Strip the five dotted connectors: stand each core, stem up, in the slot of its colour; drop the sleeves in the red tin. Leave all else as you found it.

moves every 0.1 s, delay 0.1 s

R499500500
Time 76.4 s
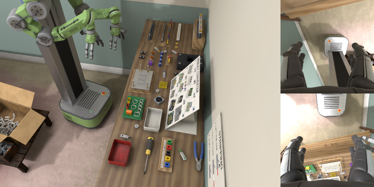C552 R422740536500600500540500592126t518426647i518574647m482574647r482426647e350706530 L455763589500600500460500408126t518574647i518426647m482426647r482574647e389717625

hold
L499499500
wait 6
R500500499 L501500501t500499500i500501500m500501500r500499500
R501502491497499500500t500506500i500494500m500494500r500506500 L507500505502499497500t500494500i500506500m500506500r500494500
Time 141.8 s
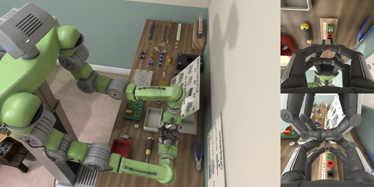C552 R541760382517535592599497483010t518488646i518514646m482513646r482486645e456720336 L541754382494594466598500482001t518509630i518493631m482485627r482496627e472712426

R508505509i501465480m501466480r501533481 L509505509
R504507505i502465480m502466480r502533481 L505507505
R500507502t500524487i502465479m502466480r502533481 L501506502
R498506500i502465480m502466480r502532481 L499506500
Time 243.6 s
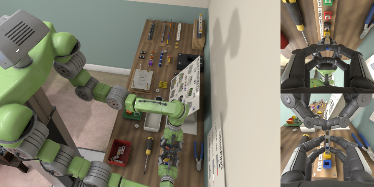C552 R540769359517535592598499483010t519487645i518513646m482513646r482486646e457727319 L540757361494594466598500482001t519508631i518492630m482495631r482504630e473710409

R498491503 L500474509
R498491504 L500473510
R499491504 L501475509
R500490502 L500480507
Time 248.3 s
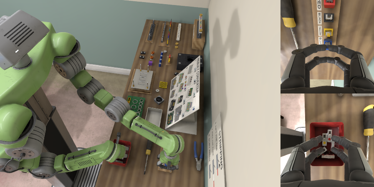C552 R474774367508591542598500482022t519481646i518519646m482519646r482481646e395736332 L537775348500600500598500482001t518508630i518492631m482495631r482504630e474710392

Ri500501500 Lt501489492i500516490m500518488r500482488
Lt500496497i500506497m500507496r500493496
Lt500501500i500500501m500500501r500500501
Li500499500m500499500r500501500
Lt500502500i500498500m500499499r500501499
Lt500502500i500498500m500498499r500502499
Lt500506500i500494499m500494499r500506499
Lt500512501i500489500m500488500r500513500
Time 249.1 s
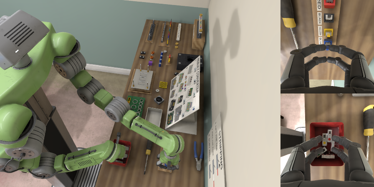C552 R474774367508591542598500482023t519481646i518520646m482519647r482480646e395736332 L537776348500600500598501482006t518511631i518489631m482492631r482507631e474710392

Lt500515500i500485500m500484500r500517500
Lt500513501i500486500m500484500r500516500
Lt500507500i500491500r500511500
hold
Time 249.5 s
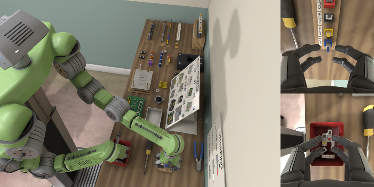C552 R474774367508591542598500482023t519481646i518520646m482519647r482480646e395736332 L537775348500600500598500482037t518527631i518474631m482476631r482524631e474710392

R499499501
R499497501
R499494501 Lt500500499
R499490501
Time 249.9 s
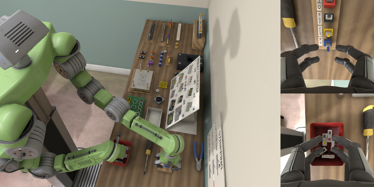C552 R474773367508591542598500482023t519481646i518520646m482519647r482480646e395736332 L537775348500600500598500482041t518528631i518472631m482472631r482528631e474710392

R499485501t499496500i500503500m500504500r500497500 L499498501
R500480501t499491500i500508500m500509500r500492500 L499492501
R499476501m500508500 L498484501
R495475501e505493500 L497472502
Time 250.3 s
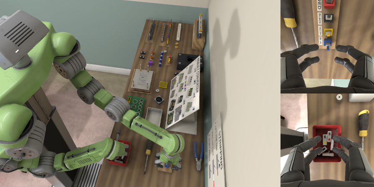C552 R474766367508591542598500482033t518475646i518524646m482524647r482476646e396734332 L537773348500600500598500482041t518528630i518472631m482472631r482528631e474710392

R492476502e501492500 L493462506e500492500
R490480503 L484463516
R489486503 L475472525
R491491503 L477481523
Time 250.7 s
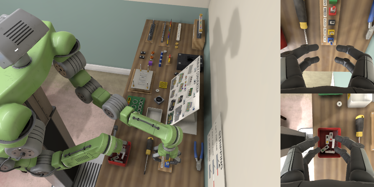C552 R471757368508591542598500482040t518472646i518528646m482528647r482472646e395730332 L533760352500600500598500482041t518528630i518472631m482472631r482528631e471708394

R494494503 L485488515
R498497501 L493495507
Le498492502
hold
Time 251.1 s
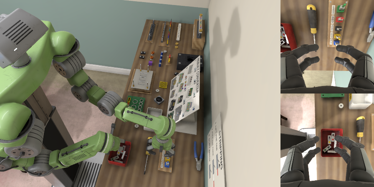C552 R469755368508591542598500482040t518472646i518528646m482528647r482472646e394728332 L527755357500600500598500482041t518528630i518472631m482472631r482528631e465709399

L499499501
hold
hold
hold
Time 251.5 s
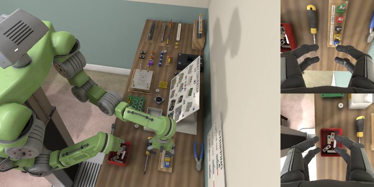C552 R469755368508591542598500482040t518472646i518528646m482528647r482472646e394728332 L528755357500600500598500482041t518528630i518472631m482472631r482528631e465708399

hold
hold
hold
hold
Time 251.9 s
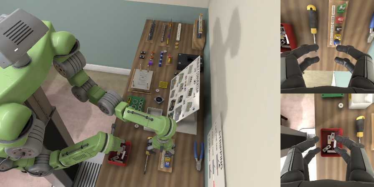C552 R469755368508591542598500482040t518472646i518528646m482528647r482472646e394728332 L528755357500600500598500482041t518528630i518472631m482472631r482528631e465708399

hold
hold
hold
hold
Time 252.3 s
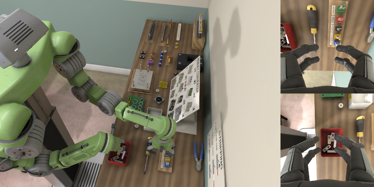C552 R469755368508591542598500482040t518472646i518528646m482528647r482472646e394728332 L527755357500600500598500482041t518528630i518472631m482472631r482528631e465708399

hold
hold
hold
hold
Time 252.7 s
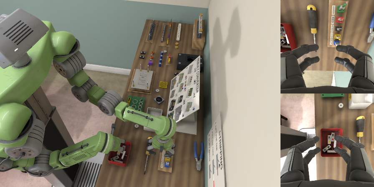C552 R469755368508591542598500482040t518472646i518528646m482528647r482472646e394728332 L528755357500600500598500482041t518528630i518472631m482472631r482528631e465708399

done
